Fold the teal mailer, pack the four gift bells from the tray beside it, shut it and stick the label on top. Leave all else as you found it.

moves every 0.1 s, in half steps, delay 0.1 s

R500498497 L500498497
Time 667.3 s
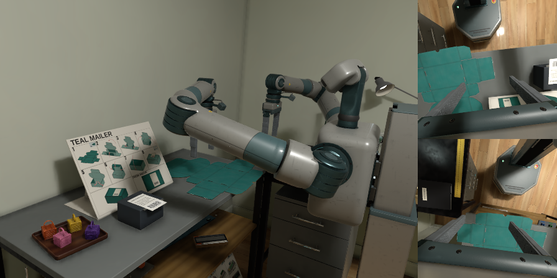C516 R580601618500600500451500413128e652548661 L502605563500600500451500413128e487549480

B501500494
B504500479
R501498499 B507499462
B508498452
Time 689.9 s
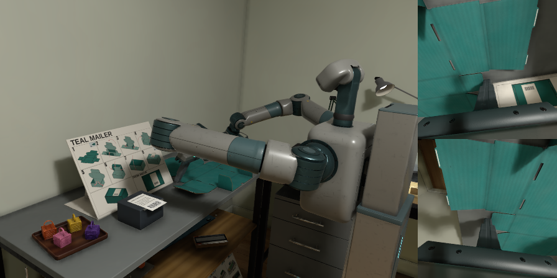C516 R520648663465591524446501416000e625564661 L473648589464591521447498415000e475568494

R516494501497496503500 L532494516
R524498509 L542496520504498498500
R532498513 L550498522
R536498514497496500500 L556498525503498497500
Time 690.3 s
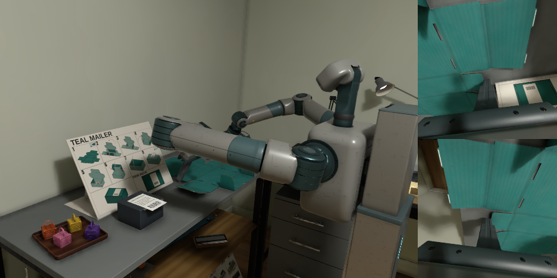C516 R523647665464590524447501415000e628564662 L476647590463591521448499415000e476567497

R536496514497494500500 L553498525
R532498513 L549496524503498497500
R524498509 L542496520
R516498504 L533498514
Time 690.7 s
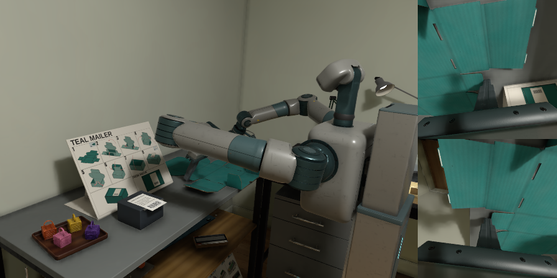C516 R529647669464591523449501414000e635564664 L484647593463591520449499414000e478567503

R508498497e507500501 L523498511
Re496496499 L513498507
hold
hold
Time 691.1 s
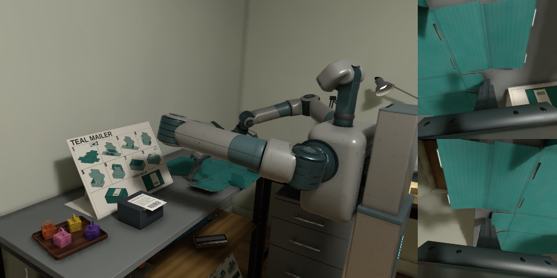C516 R532647671464591523449501414000e638564664 L488647595463591520450499413000e479567505

hold
R494494489 L506494505
R494490489 L504490507
R494482486 L506482508
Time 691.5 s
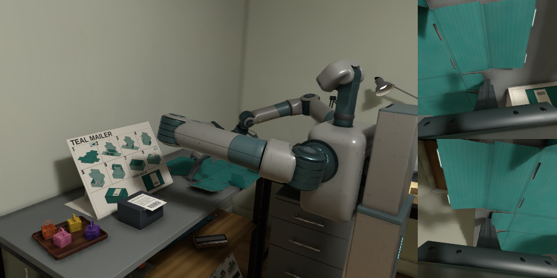C516 R532647671464591523449501414000e638564664 L488647595463591520450499413000e479567505

R492476485 L507476510
R492472482 L512472511
R492472485 L510474510503500500500
R500480497 L503480497e500486494
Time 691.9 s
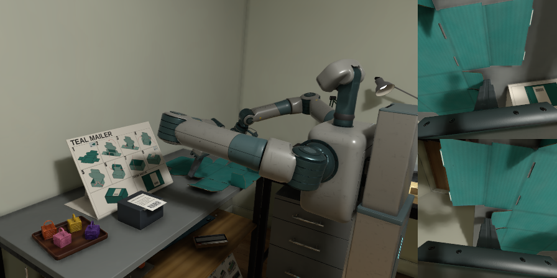C516 R531643670464591523449501414000e638562664 L488643596463591520450499413000e479565506

R509490511499498501500 L494490483
R513510521 L486510476
R513528518 L488528478
R507538507 L494538486
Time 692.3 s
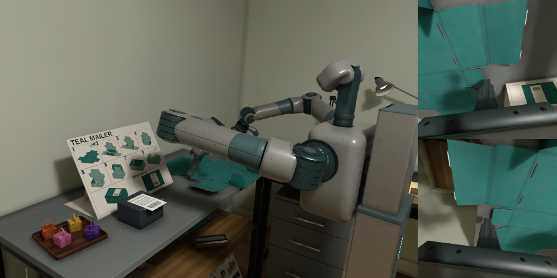C516 R532643672463591522450500414000e640562664 L487643594463591521450500413000e479563504

R500534497 L501534499
R493518488 L507520510
R489506479 L512508517
R490500482 L509500517
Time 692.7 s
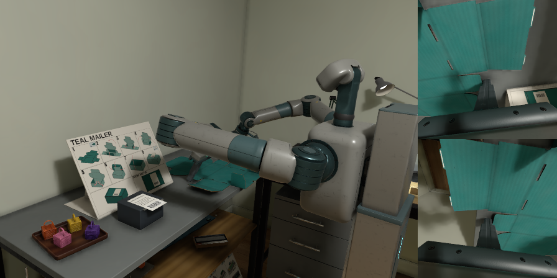C516 R532648672463591522450500414000e640565664 L487649594463591521450500413000e478567503

R488498489 L503498511
R487494491 L500492511
R485486489 L500486514
R485474484497498503500 L505474515504502498500
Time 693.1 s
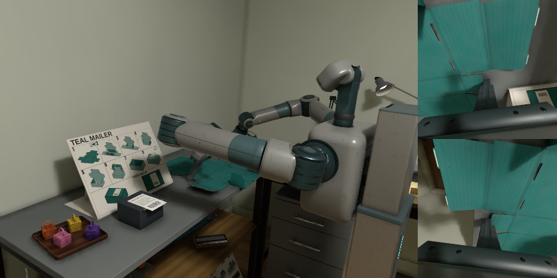C516 R531648671464591523449501414000e637565664 L487648595463591520450499413000e479568506

R485464481494498503500 L510466518507502496500
R486466476489498506500 L513466518512502493500
R486472476483498509500 L513472518518500490500
R486478476479500513500 L515478519521500487500
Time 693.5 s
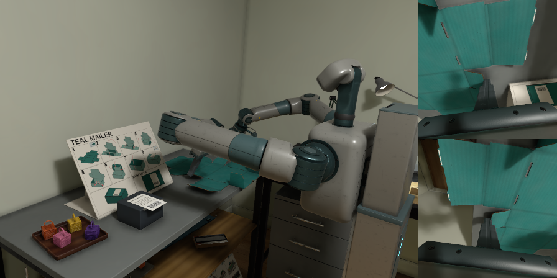C516 R530643670463591520449498414000e637563664 L487643597464591523450502413000e479565506

R486482474475500515500e519510504 L516480521524500486500
R485484472475500515500 L516484524525502485500
R483488471475498515500 L518488525525502485500
R485484472478498515500 L515486522525500485500
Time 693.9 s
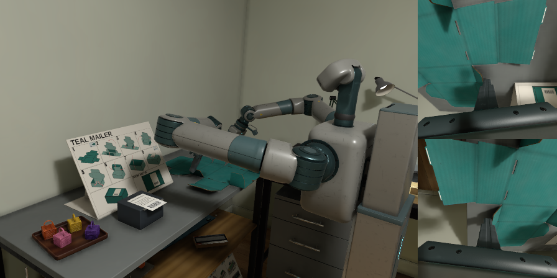C516 R527640666455589507450482415000e641564664 L490640601471589535451518415000e477567500

R486484471478500515500 L518482522525500485500
R490488466478500515500 L522488521525500485500
R492496462476500514500 L526496522524502486500
R484502452482500510500 L531504532517500491500
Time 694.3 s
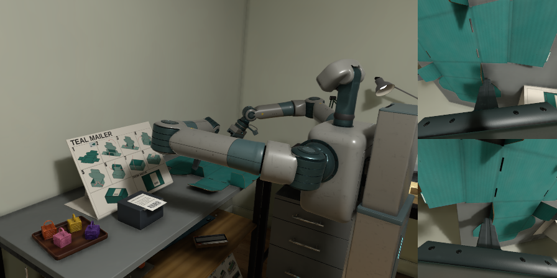C516 R525638661448585495453467418000e644567665 L493638605479585548453534419000e475571495

R474508446489500506500 L534510546511500494500
R470520444 L536520553
R473530450e462504497 L528532546
R479536461 L522538532
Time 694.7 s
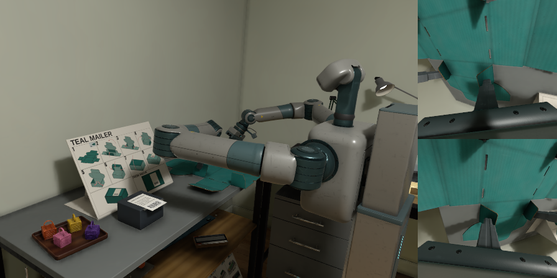C516 R521640653445583490454460421000e643570665 L498640613482583553454541421000e476575499

R486534474 L513534521e511516529
R492526485 L507526510e506514517
R497518492 L504518504
R500510494
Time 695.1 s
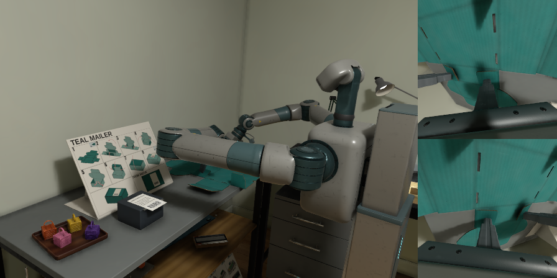C516 R519646648445583490454460421000e639571665 L501646617482583553454541421000e478578504

hold
L501502499
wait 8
R504492501 L500490494
R509480508 L495478487
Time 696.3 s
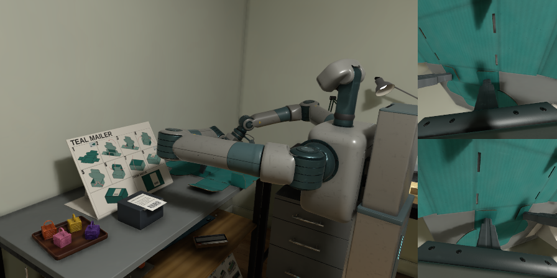C516 R519646648445583490454460421000e638572665 L501647617482583553454541421000e478579505

R519460529 L482460469
R528448549503500500500 L467450450496500502500
R532456574511500494500 L447458434489500506500
R523474593519500488500 L428474433481500512500
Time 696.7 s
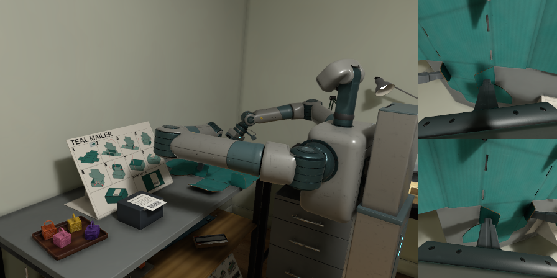C516 R522640654445583490454460421000e642571665 L497640612481583552454540421000e476576500

R493490601526500484500 L407492454474500516500
R462496602531500482500e419476487 L392498481469500518500
R441498601532500481500e390474480 L383500502469500518500
R434500597533500482500 L381500510469500518500
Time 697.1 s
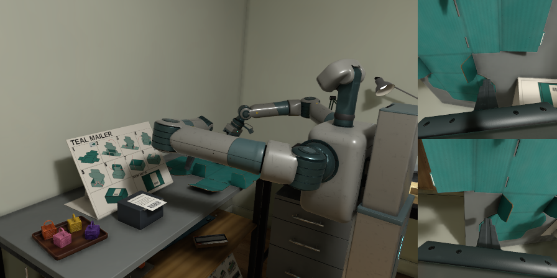C516 R520639672453588503451477416000e638568664 L481639605474588539451523416000e475570496

R434508591532502483500 L387510509469500518500
R439522580528502485500 L401522509474500516500
R459534552521502489500 L435534508483500512500
R478542523 L469542504
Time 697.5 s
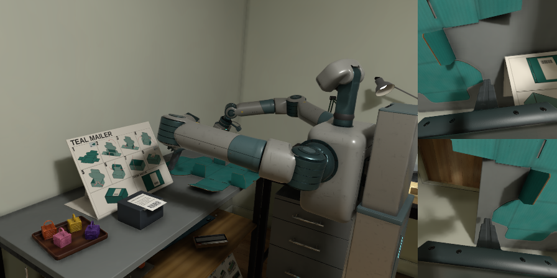C516 R509641688462591518450496414000e619566660 L462641607466591523449503414000e479567506

R493540502 L494540503
R497532494 L503532503
R495520490 L506520505
R495514487 L506512508
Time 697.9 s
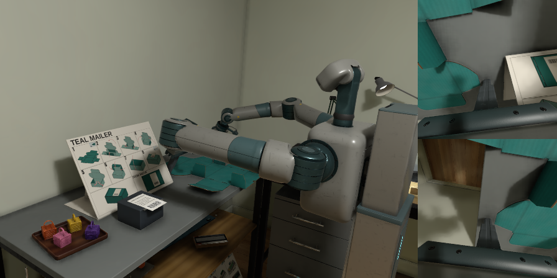C516 R507648689464591522450500414000e614569658 L460648608464591522449500414000e480571509

R492504485 L509506511
R491502480 L510504515500500500500
R488502478 L513504518
R488502481 L513504521
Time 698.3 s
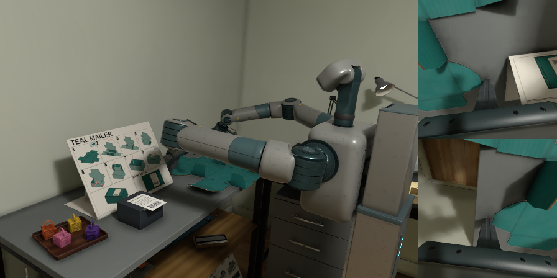C516 R506649687464590522449501414000e613570658 L460649609463591521450500413000e481572511

L510504515
R495502490
hold
hold
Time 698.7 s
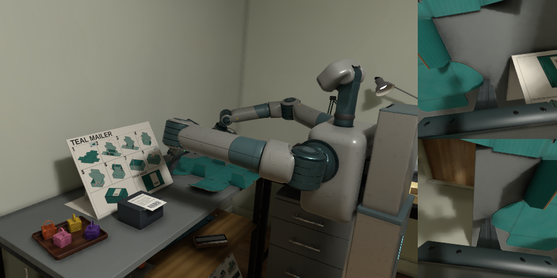C516 R505649686464590523449502414000e612569658 L461649610463591520450498413000e482572513

R494496489 L509498508
R494490489 L510492510
R494476486 L512478511
R492462482 L515462511
R491454478 L517454514
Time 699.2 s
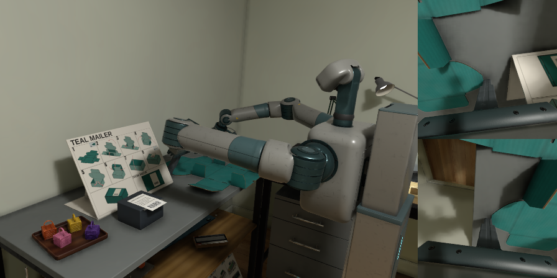C516 R505648686464591523449502414000e612569658 L461648611463591519450498413000e482572513

R491456478 L517456514
R500472494 L506472500
R509492511 L494492483
R515516522 L486516474
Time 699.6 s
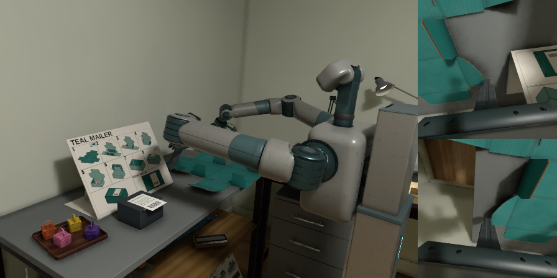C516 R504641685464590523449502414000e612565657 L462641612463591520450499413000e482568514

R512530519 L488532478
R509536508e493524502 L495538487
R501532499e489516498 L501534499
R494520486 L509520508
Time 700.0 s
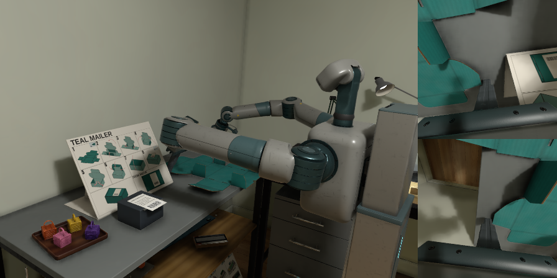C516 R506646688464591522450500414000e614568658 L460646608464591521450500414000e480571510

R489508479 L512508517
R488498481 L509500517
R490496490 L502496513
R487490491 L502490513
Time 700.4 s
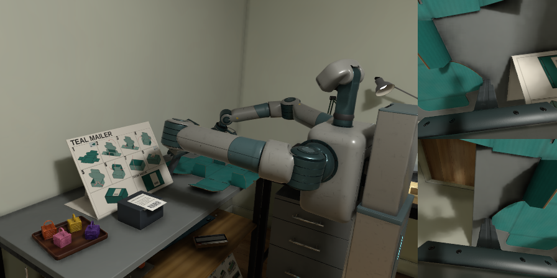C516 R505648686464591522449501414000e612569658 L461649611463591521450500413000e481572512

R485482489 L503482514
R485470484497498503500 L508470515504500498500
R485462478494498503500 L512462517506500497500
R485462475489498506500 L515462519511500494500
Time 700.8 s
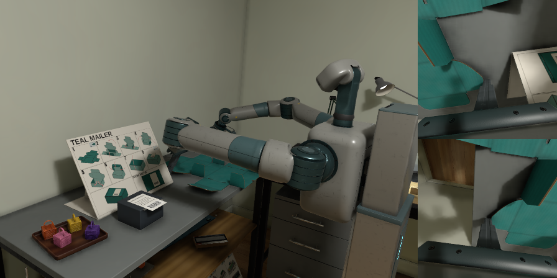C516 R504646686464591522449501414000e611568657 L460646612463591520450499413000e482571514

R486468474482498510500 L515468519517502491500
R485474472478500515500 L516474521522502488500e488500475
R485478472475500515500 L516476524525502485500
R483478468475500515500 L519478526526500484500
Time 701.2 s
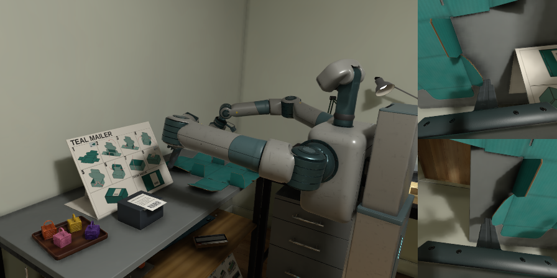C516 R502640683459590515450492414000e613567658 L462640615467590527450508414000e481570511

R482482467475498515500 L519482526526500484500
R483486465475498515500 L521486528525502485500
R486486465475500515500 L522486526525502485500
R487490461478500515500 L528490529524500486500
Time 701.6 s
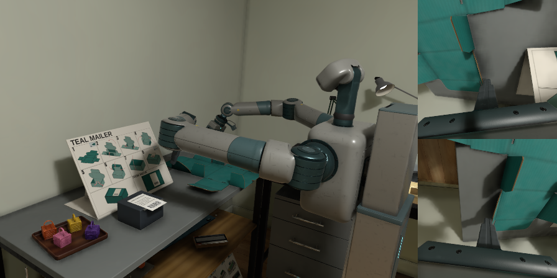C516 R499637678452588501452475416000e615570659 L465637619475588541452525416000e479571506

R486496454479500513500 L534496531522500488500
R478504444486500509500 L537504543517500491500
R470514439 L539516553
R468530440 L534530554
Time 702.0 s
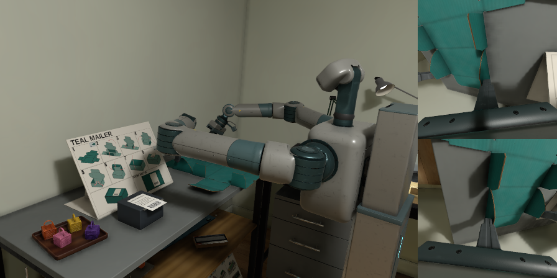C516 R496636671445583491454461420000e617574660 L470636625481583552454540420000e478575505

R471540449 L530538547
R480544465e473520491 L521542533
R488540475e477516492 L513540521
R492530485 L507530510
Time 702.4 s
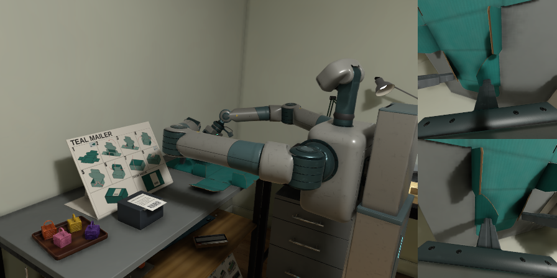C516 R491642662445583490454460421000e613576659 L475643634482583553455541421000e481579513

R498520490 L506522503
R498508496
hold
hold
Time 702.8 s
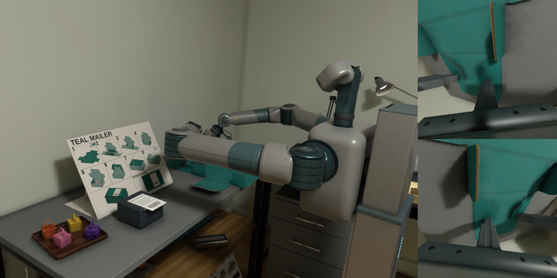C516 R490646661445583490454460421000e612577658 L476646636482583553454541421000e482582515

hold
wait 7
R503494500 L500492494
R506480505499498501500 L495478487
R515460522 L483454465500498500500
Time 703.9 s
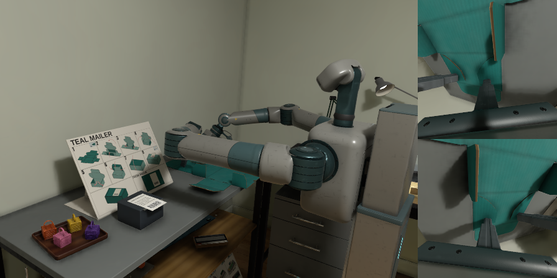C516 R490646661445583490454460421000e612577658 L476646636482583553454541421000e482582515

R525436537500498500500 L471440440497498500500
R529414533506500500500 L469446419487500502500
R526398519511500497500 L473462412476502499510
R523388499517502497500 L497476424467504491509
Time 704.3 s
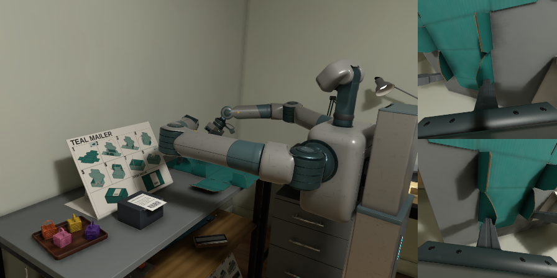C516 R494635666445583490455461420000e615574659 L472638625481585550455538419000e479576508

R516386482518502495500e507420490 L522480441463506484513
R513390466517502497500e504420487 L545480457461508480500
R510398452514502497500e497424483 L555478464461508477518
R505412436 L558478467461506474500
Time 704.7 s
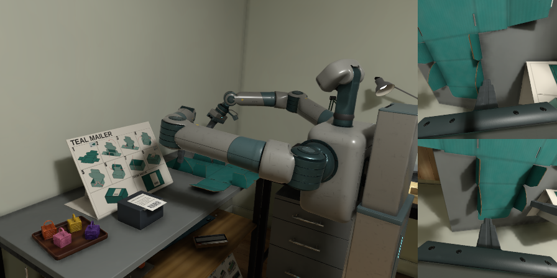C516 R497616663446584500453470417000e619560659 L475634615491595531454523414000e480570508

R501430429504500498500 L556478467461506474521
R499452439 L556480467461508474500
R500468456 L556482470462508476504
R502484477 L557488480464506477500
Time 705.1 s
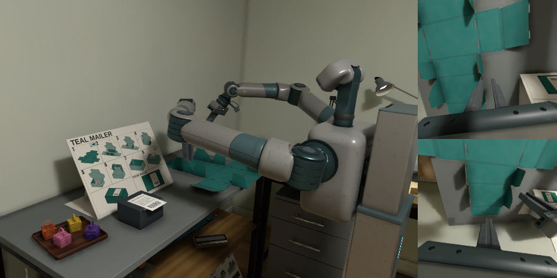C516 R497604653447585502453473416000e618550656 L485631610507599508453510412028e485567518

L559494492468506481500
L548502507478504488500
R500498497 L533508517
L515508514
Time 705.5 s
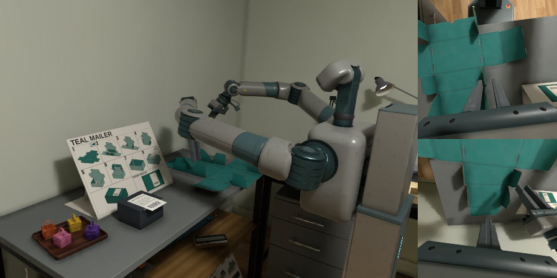C516 R498603651447585502453473416000e618549655 L494630610518598491451500413028e493567530

L506506505500500500500
hold
hold
hold
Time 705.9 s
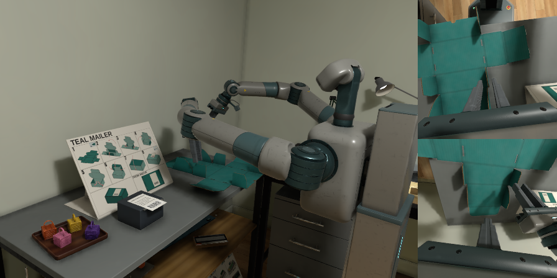C516 R497603651447585502453473416000e618549655 L496631611518598490451500413028e495568533

L501508499
R501496496 L501520496
R503496494 L501540496500498500500
R503494491 L501552493
R504492490 L501550493
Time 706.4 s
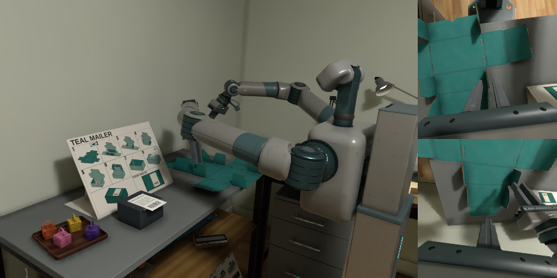C516 R498603651447585502453473416000e618549655 L496635611518598490451500413028e495570533

R505490489 L501538496500500500472
R508488486 L501520496
R508488483 L503508497501500501500
R509486481 L503498497506500508500
